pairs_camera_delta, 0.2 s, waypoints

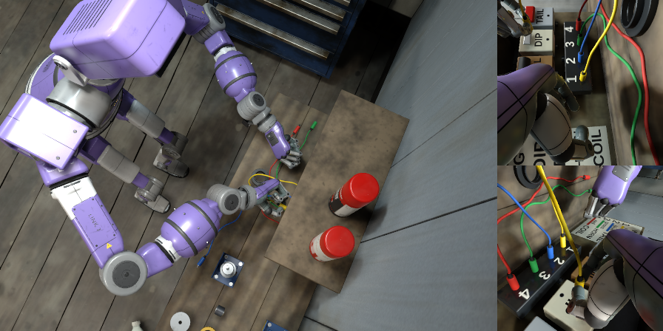R 106 119 1176, 71 58 39, 36 -78 50, 2, tips 19 34 107, 18 56 108, 7 45 62, -11 43 56. L 163 -35 1318, 82 24 52, -3 -89 46, 13, tips 17 -27 107, 17 -67 108, 6 -43 74, -10 -40 66. Base. Camera 1320, 3 -28 -96

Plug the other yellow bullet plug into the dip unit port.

R: position x=+0 y=+0 z=+0 rotation rx=+0.0 ry=+0.0 rz=+0.1 grip=-2 thumb thumb_x=+2 thumb_y=+12 thumb_z=-6 index index_x=+2 index_y=-11 index_z=-6 middle middle_x=+0 middle_y=+0 middle_z=+0 ring ring_x=+0 ring_y=+0 ring_z=+0 | L: position x=+4 y=-26 z=+11 rotation rx=+3.3 ry=-2.6 rz=-8.3 grip=+1 index index_x=+0 index_y=+0 index_z=+0 middle middle_x=+0 middle_y=+0 middle_z=+0 ring ring_x=+0 ring_y=-1 ring_z=-1 | base forward=+0 left=+0 turn_left=+0.0
